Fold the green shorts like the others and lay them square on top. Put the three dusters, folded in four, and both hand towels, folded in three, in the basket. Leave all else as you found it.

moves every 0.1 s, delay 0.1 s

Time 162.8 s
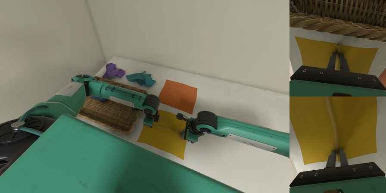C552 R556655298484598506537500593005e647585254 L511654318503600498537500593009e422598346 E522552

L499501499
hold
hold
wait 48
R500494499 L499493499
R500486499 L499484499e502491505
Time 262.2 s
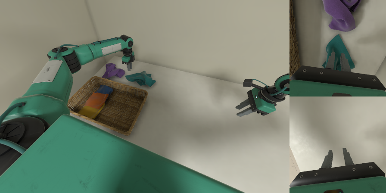C552 R619616315487599505537500593032e661557225 L471634425500600500537500593028e414566352 E522552

L494521498501500500515
L495522498
L497520499
L498515499
L499511499
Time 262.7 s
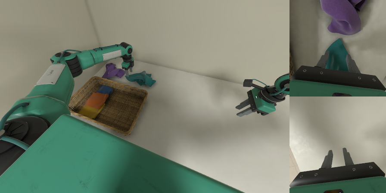C552 R619616315487599505537500593032e661557225 L469645424500600500537500593054e413571351 E522552

L499505499
hold
hold
hold
L500504499
L500508499
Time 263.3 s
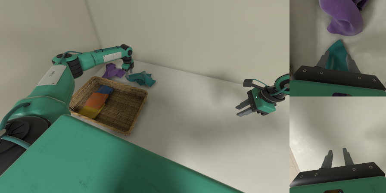C552 R619616315487599505537500593032e661557225 L468648424500600500537500593054e414573351 E522552

L500509499
L499508499
L499509499
L499508499
L500505499
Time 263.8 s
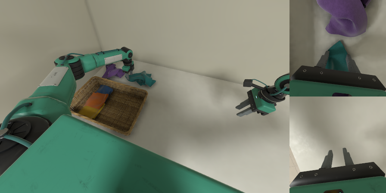C552 R619616315487599505537500593032e661557225 L468653424500600500537500593054e415576351 E522552

hold
hold
hold
L499502499500501500490
L499502499500501500490
hold
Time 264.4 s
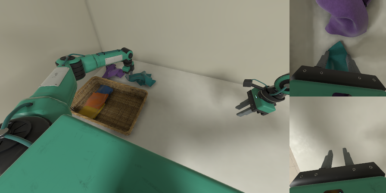C552 R619616315487599505537500593032e661557226 L468653425500600500537500593048e415576352 E522552

hold
L499502498500500500490
L500502498500500500490
L500502499
L499502499500500500503
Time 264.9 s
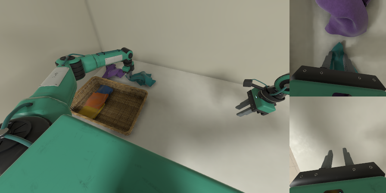C552 R619616315487599505537500593032e661557226 L468653425500600500537500593034e415576351 E522552

Le504499502
L499502499500500500490
L499502499500500500490
hold
hold
